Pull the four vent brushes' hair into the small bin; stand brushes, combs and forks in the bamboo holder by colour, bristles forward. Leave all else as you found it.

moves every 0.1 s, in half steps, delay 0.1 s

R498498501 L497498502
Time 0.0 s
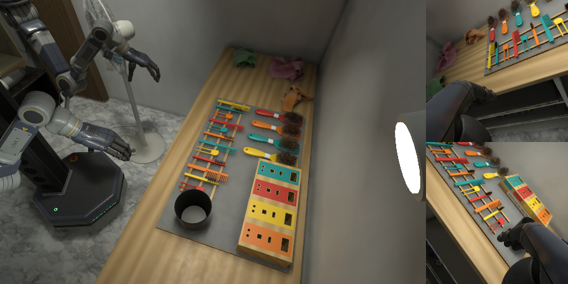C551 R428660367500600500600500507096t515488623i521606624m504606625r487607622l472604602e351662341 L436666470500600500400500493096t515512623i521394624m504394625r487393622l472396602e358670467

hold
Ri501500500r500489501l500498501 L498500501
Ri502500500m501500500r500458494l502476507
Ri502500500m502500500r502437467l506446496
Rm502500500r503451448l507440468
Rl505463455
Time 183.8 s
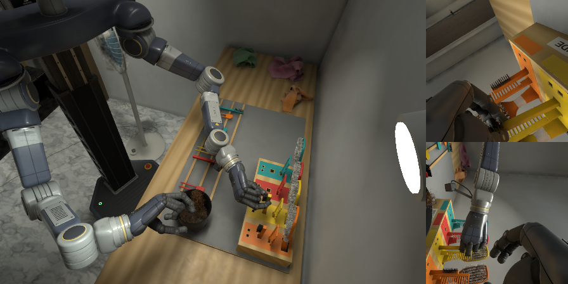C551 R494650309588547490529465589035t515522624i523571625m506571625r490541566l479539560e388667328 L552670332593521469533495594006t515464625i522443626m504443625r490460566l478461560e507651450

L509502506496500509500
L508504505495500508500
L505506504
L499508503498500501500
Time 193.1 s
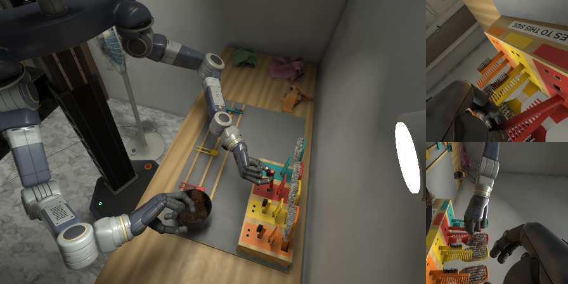C551 R494650309588547490529465589035t515522624i523571625m506571625r490541566l479539560e388667328 L557667352594508468533477592007t514463625i521442626m504442626r490460566l478461560e508647469

L498500501
L496502498494494499500
L491502494490490499500
L487504494490490499500
L489504498
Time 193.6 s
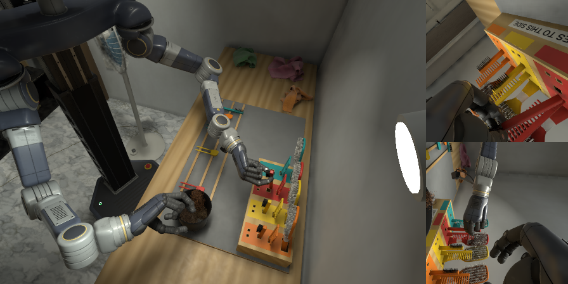C551 R494650309587547490529465589035t515522624i523571625m506571625r490541566l479539560e388667328 L556668351596506472528482594007t514463625i521442626m504442626r490460566l478461560e503655466

L490504499
L491504496
L492504498
L498502501498500504500
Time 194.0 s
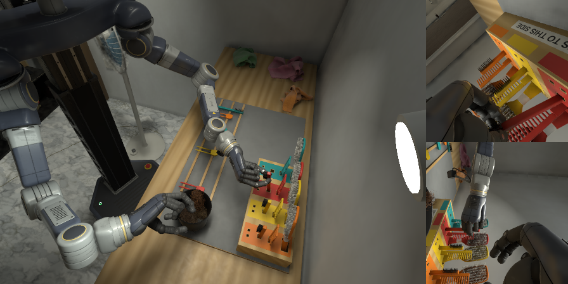C551 R494650309588547490529465589035t515522624i523571625m506571625r490541566l479539560e388667328 L554669350596505474527483595007t514463625i521442626m504442626r490460566l478461560e502658465

L505500504495500510500
L509498506493498512500
L509498506495498510500
L509500506495500510500
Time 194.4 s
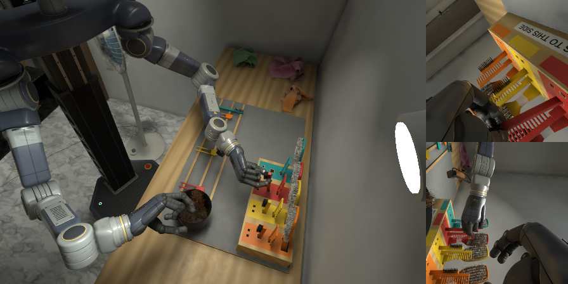C551 R494650309588547490529465589035t515522624i523571625m506571625r490541566l479539560e388667328 L556669351596511474527488596007t514463625i521442626m504442626r490460566l478461560e502657466

L509500506495500510500
L509500506496500509500
L507502507495500508500
L507504507495498508500
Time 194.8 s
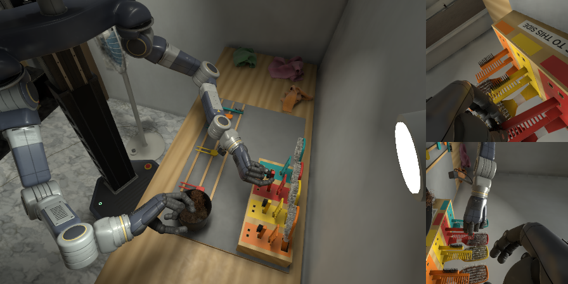C551 R494650309588547490529465589035t515522624i523571625m506571625r490541566l479539560e388667328 L558670352595517474528493596007t514463625i521442626m504442626r490460566l478461560e503656467

L508502505495498508500
L507502503495500508500
L505504504497502507500
L503506505498500504500
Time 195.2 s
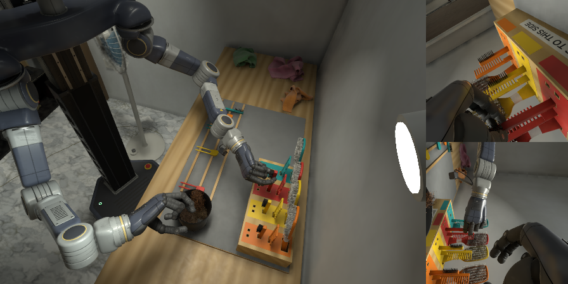C551 R494650309588547490529465589035t515522624i523571625m506571625r490541566l479539560e388667328 L560671353594522474528498596007t514463625i521442626m504442626r490460566l478461560e503655468

L500508504
L498510501
L498510501
L497510499
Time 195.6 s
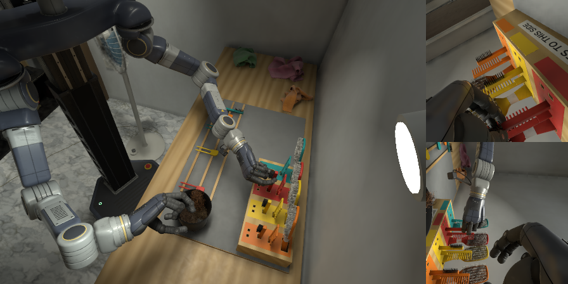C551 R494650309588547490529465589035t515522624i523571625m506571625r490541566l479539560e388667328 L560674353594523474527499596007t514463625i521442626m504442626r490460566l478461560e502657467

L498508501
L497508502
L497510502
L498510501
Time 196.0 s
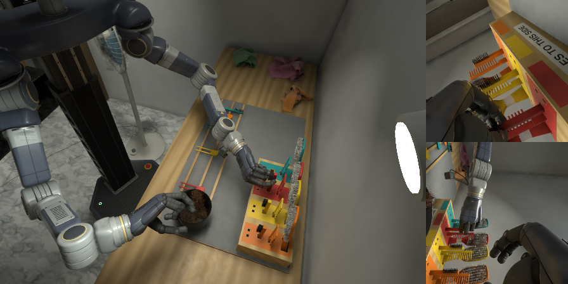C551 R494650309588547490529465589035t515522624i523571625m506571625r490541566l479539560e388667328 L560676353594523474527499596007t514463625i521442626m504442626r490460566l478461560e500659467

L498510501
L498510501
L498508501
L498508501
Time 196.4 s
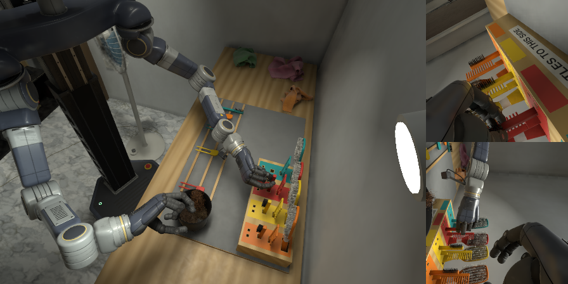C551 R494650309588547490529465589035t515522624i523571625m506571625r490541566l479539560e388667328 L560679353594523474527499596007t514463625i521442626m504442626r490460566l478461560e498661467

L498508501
hold
hold
hold
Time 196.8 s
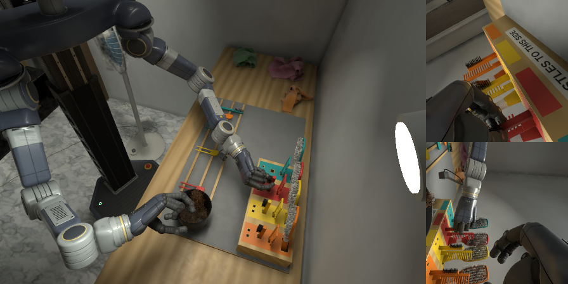C551 R494650309588547490529465589035t515522624i523571625m506571625r490541566l479539560e388667328 L560680353594523474527499596007t514463625i521442626m504442626r490460566l478461560e498662466

hold
Le494510494
Le483522492
Le476526489
Le475526487
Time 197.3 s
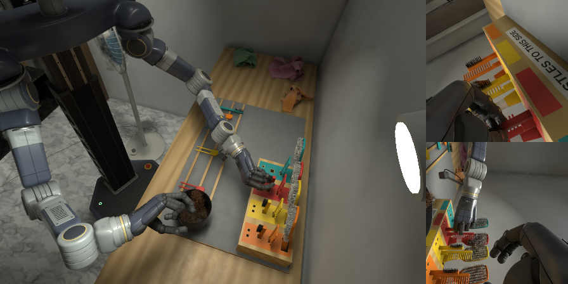C551 R494650309588547490529465589035t515522624i523571625m506571625r490541566l479539560e388667328 L560680353594523473527499596007t514463625i521442626m504442626r490460566l478461560e494666465

Le474524486
Lt499499499i500501500m500501500e477522486
L498500501t500499500
L497502502t500501500i500499500m500499500
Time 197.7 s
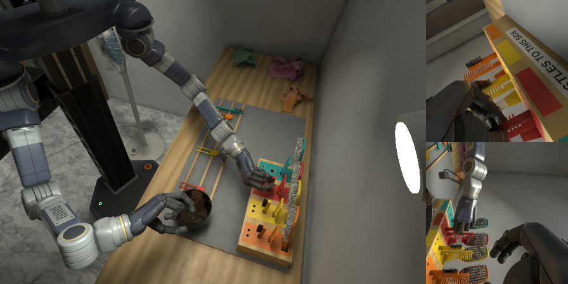C551 R494650309588547490529465589035t515522624i523571625m506571625r490541566l479539560e388667328 L560680353594523474527499596009t513465625i521441626m503441626r490460566l478461560e490671463

L492494505t500501500i500498500m500498500
L482482509t500502500i499497500m500496500
L475470523502500506500t500504500i499496500m499496500e503492524
L470464543503500512500t501507499i501495499m501495499
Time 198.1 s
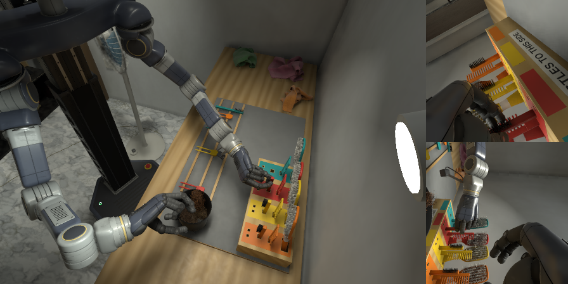C551 R494650309588547490529465589035t515522624i523571625m506571625r490541566l479539560e388667328 L557677356593525474527500596015t513467626i520438626m503438626r490460566l478461560e489670466

L478468578506502525500t501505499i503497499m502498499
L486480608510502538500t501502499i503499500
L488490622514502544500m502501500
L487492625514502544500
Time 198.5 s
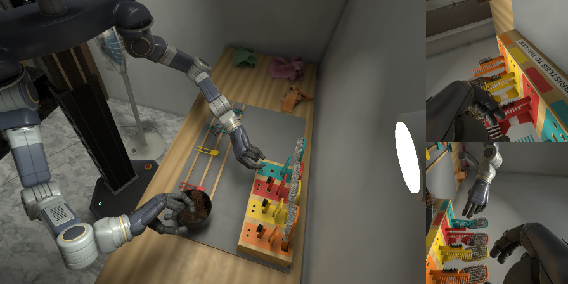C551 R494650309588547490529465589035t515522624i523571625m506571625r490541566l479539560e388667328 L552673377584548474529500596021t515471624i523436626m505436625r490460566l478461560e496654488

L489490621512500545500m501500500e506384598
L490490618512500545500e481422578
L490494618515502545500e469454560
L491498620514502548500e467466549
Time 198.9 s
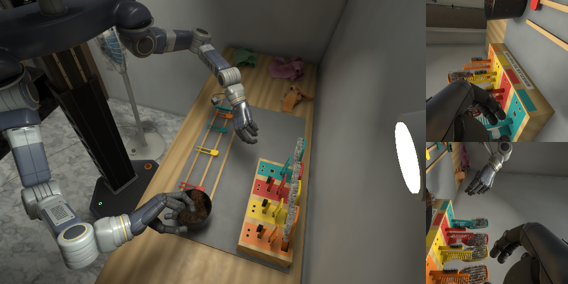C551 R494650309588547490529465589035t515522624i523571625m506571625r490541566l479539560e389667328 L549673403563575480530501595021t515471624i523436626m506436625r490460566l478461560e492636507

L493506619514502548500e473474536
L492514614514502548500e482480523
L494520610515500550500e491484513
L494524610515500550500e504482502
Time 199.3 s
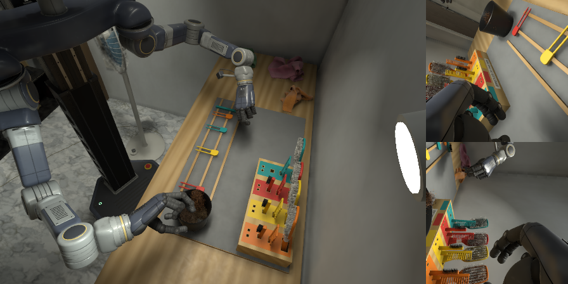C551 R494650309588547490529465589035t515522624i523571625m506571625r490541566l479539560e389667328 L546677429531594488531502595021t515471624i523436626m506436625r490460566l478461560e487632513

L496526612515502550500e511480498
L496528612515502550500e520482490
L494528610515500550500e527484483
L494532606516500547500e534482476
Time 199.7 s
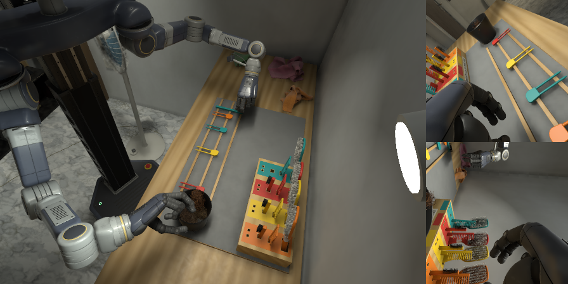C551 R494650309587547490529465589035t515522624i523571625m506571625r490541566l479539560e389667328 L543684454493600498531504595021t515471624i523436626m506436625r490460566l478461560e490629512

L495546577513502535500e534494471
L497558544507500519500e523514473
L498542520505500508500
hold
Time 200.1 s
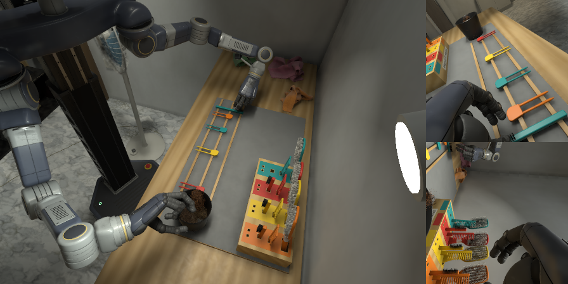C551 R494650309587547490529465589035t515522624i523571625m506571625r490541566l479539560e389667328 L542694466476597503531504595021t515471624i523436626m506436625r490460566l478461560e494630508

L498500501
hold
L497500499
L496514500t500499500
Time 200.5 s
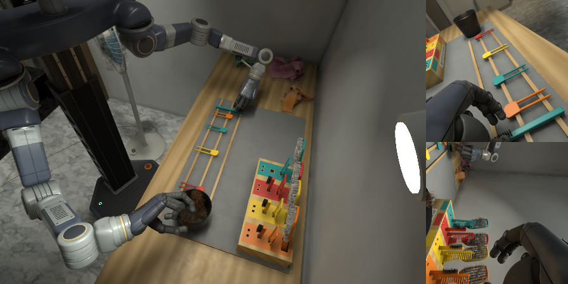C551 R494650309588547490529465589035t515522624i523571625m506571625r490541566l479539560e388667328 L542694466476597504531504595021t515471624i523436626m506436625r490460566l478461560e495630507

L494530502500498500500
L494534502
L496530500
L496526500
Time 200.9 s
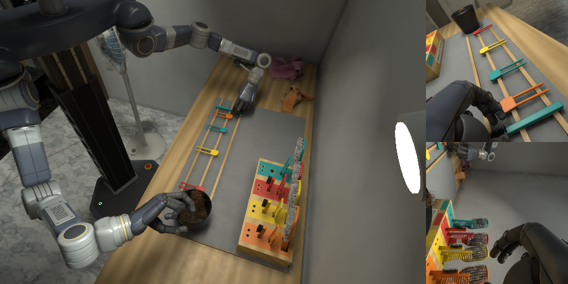C551 R494650309587547490529465589035t515522624i523571625m506571625r490541566l479539560e389667328 L541701466476597504530504595020t515470624i523436626m506436625r490460566l478461560e494634506

L497522499
L497514499
hold
hold
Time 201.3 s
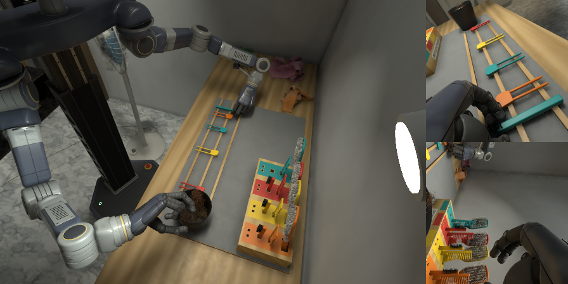C551 R494650309587547490529465589035t515522624i523571625m506571625r490541566l479539560e389667328 L541705466476597504530504595020t515470624i523436626m506436625r490460566l478461560e494636505

hold
hold
Lt501496500i498505500m498505500
Lt501492500i498507500m498507500
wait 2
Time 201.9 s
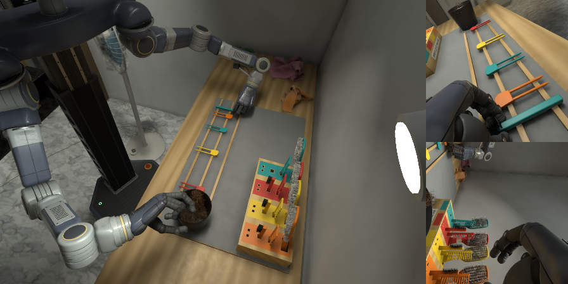C551 R494650309587547490529465589035t515522624i523571625m506571625r490541566l479539560e389667328 L541705466476597504530504595009t516465625i521441626m504441625r490460566l478461560e494636505

Lt500495500i499503499m499503500
Lt500493499i499505498m499504499
Lt500490498i499507498m499506499
Lt500489497i500508498
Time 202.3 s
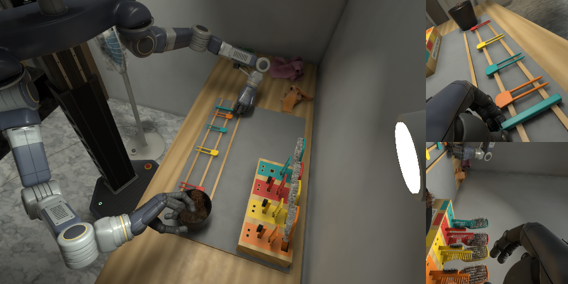C551 R494650309587547490529465589035t515522624i523571625m506571625r490541566l479539560e389667328 L541705466476597504530504595007t515464625i520442626m503443626r490460566l478461560e494636505

Lt500487496i500508497m501506498
Lt500485494i501509496m502506496
hold
hold
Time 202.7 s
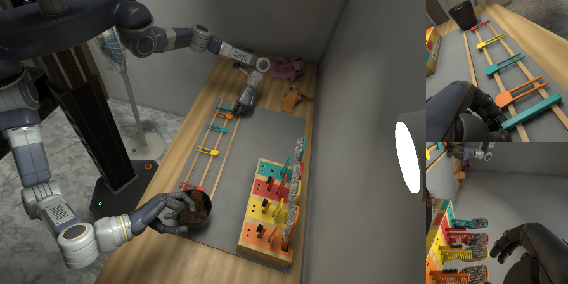C551 R494650309587547490529465589035t515522624i523571625m506571625r490541566l479539560e389667328 L541705466476597504530504595006t515464625i522443625m504443625r490460566l478461560e494636505

L496474500498500489500e490484521
L496450498496502479500e471472540
L495436482495502470500e461476544
L500432460492504462500e463480538
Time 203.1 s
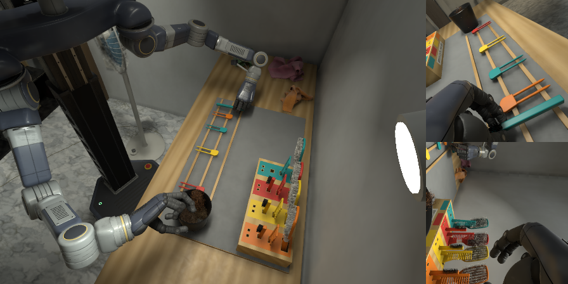C551 R494650309588547490529465589035t515522624i523571625m506571625r490541566l479539560e389667328 L541696464490599502532501595006t515464625i523443625m505443625r490460566l478461560e488631513

L506434439489506457500e469482529
L510438423488506455500e476496518
L511440417489506453500e483500511
L509444418489504453500e488500508
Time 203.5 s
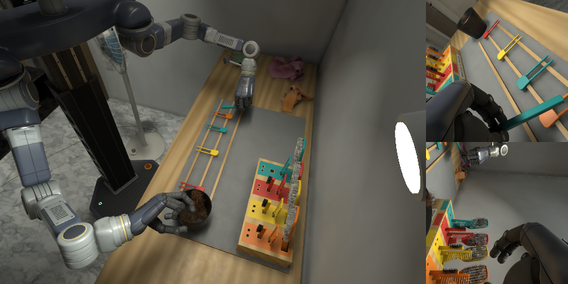C551 R494650309587547490529465589035t515522624i523571625m506571625r490541566l479539560e389666328 L545682448524597494536496593006t515464625i523443625m505443625r490460566l478461560e483629518

L510444420489504453500e495502503
L512444419489506453500e503502498
L511446417489506453500
L513452413489506453500
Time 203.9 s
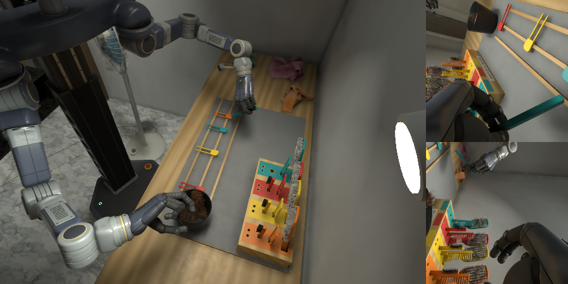C551 R494650309587547490529465589035t515522624i523571625m506571625r490541566l479539560e389667328 L550670429557581486537490592006t515464625i523443625m505443625r490460566l478461560e483629517

L514462406489506453500
L515472400489506453500
L515484393489506453500
L513496387489506453500
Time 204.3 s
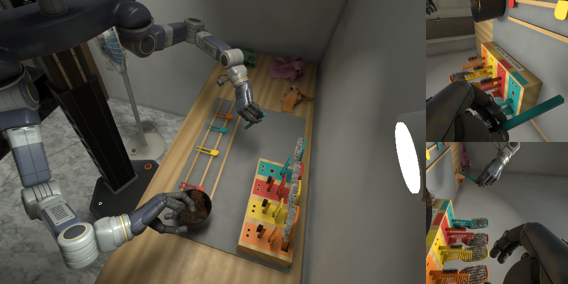C551 R494650309587547490529465589035t515522624i523571625m506571625r490541566l479539560e389667328 L555662407581554477536485592006t515464625i523443625m505443625r490460566l478461560e490633510

L515500386490506454500
L518504387488504455500
L520508390489504457500
L520514402491504460500
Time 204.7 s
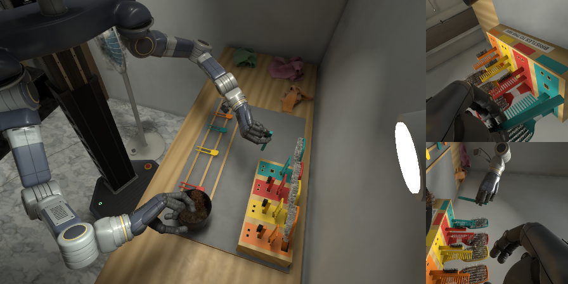C551 R494650309587547490529465589035t515522624i523571625m506571625r490541566l479539560e389667328 L560661381593522470534480592006t515464625i523443625m505443625r490460566l478461560e496652492

L520528438494502473500
L517540475498502485500
L512528497
L504512502501500497500
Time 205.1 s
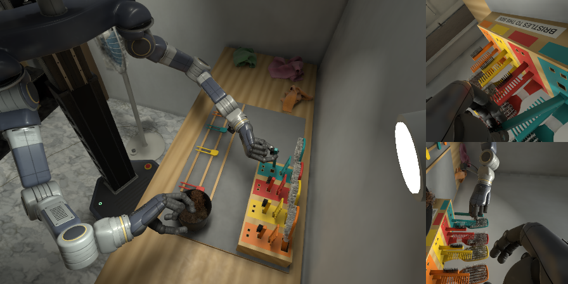C551 R494650309588547490529465589035t515522624i523571625m506571625r490541566l479539560e388667328 L563666372594508468533479592006t515464625i523443625m505443625r490460566l478461560e494661483

hold
L498500501
hold
L496502498494496499500
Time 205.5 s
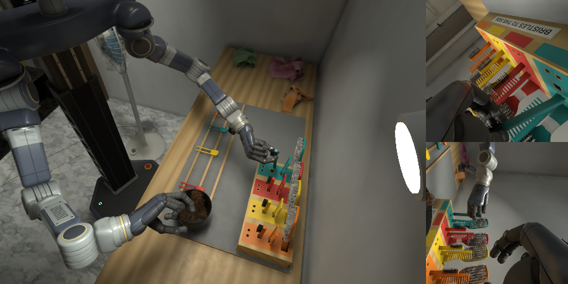C551 R494650309588547490529465589035t515522624i523571625m506571625r490541566l479539560e388667328 L564667372594507468533478592006t515464625i523443625m505443625r490460566l478461560e493661482

L492504495487490499500
L488506493488490500500
L490506495
L491506496499498498500
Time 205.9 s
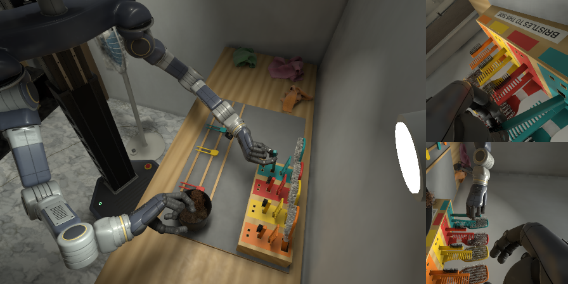C551 R494650309588547490529465589035t515522624i523571625m506571625r490541566l479539560e388667328 L562668371596505473528485595006t515464625i523443625m505443625r490460566l478461560e485671477

L492506498
L490504499
L496500500498500504500
L504500502495500510500
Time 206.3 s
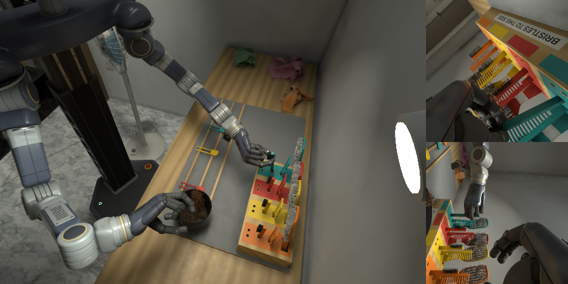C551 R494650309588547490529465589035t515522624i523571625m506571625r490541566l479539560e389667328 L561669370596506473527485595006t515464625i523443625m505443625r490460566l478461560e483672476

L509500506495498510500
L509500506495498510500
L509500506495500510500
L509500506495500510500
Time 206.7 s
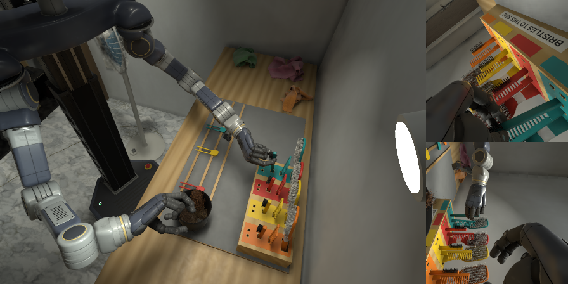C551 R494650309588547490529465589035t515522624i523571625m506571625r490541566l479539560e389667328 L563670371596513474527492596006t515464625i523443625m505443625r490460566l478461560e486670477

L507500507494498509500
L506502506495500508500
L508502505495500508500
L508502505495500508500
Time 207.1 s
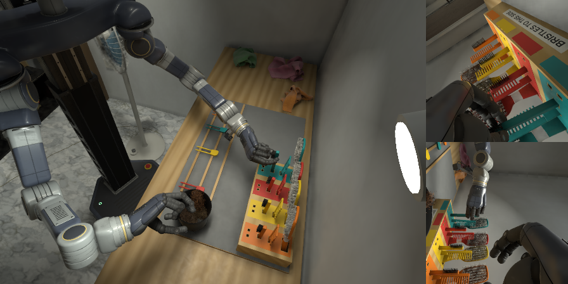C551 R494650309588547490529465589035t515522624i523571625m506571625r490541566l479539560e389667328 L565671372595518474527497596006t515464625i523443625m505443625r490460566l478461560e488668478

L506502506496500509500
L507504507498500508500
L503506505498500504500
L499508503
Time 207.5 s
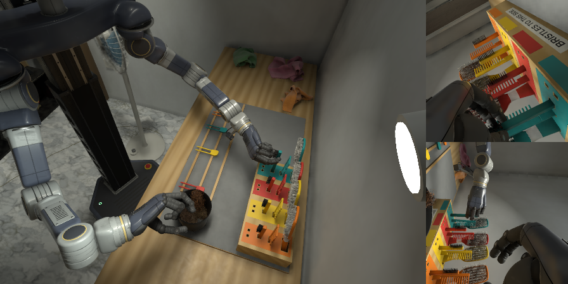C551 R494650309588547490529465589035t515522624i523571625m506571625r490541566l479539560e388667328 L567672373594522473527501596006t515464625i523443625m505443625r490460566l478461560e490666480

L498508501
L498510501
L497510499
L498510501
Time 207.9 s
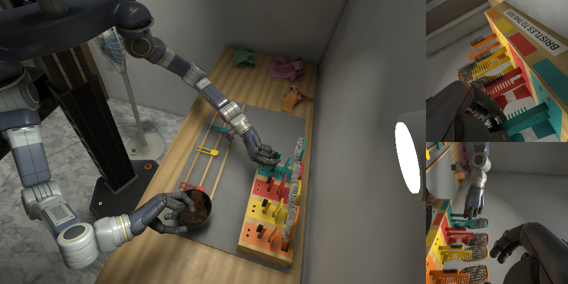C551 R494650309588547490529465589035t515522624i523571625m506571625r490541566l479539560e388667328 L567675373594522473527501596006t515464625i523443625m505443625r490460566l478461560e489666480

L498508501
L498508501
L498510501
L498510501
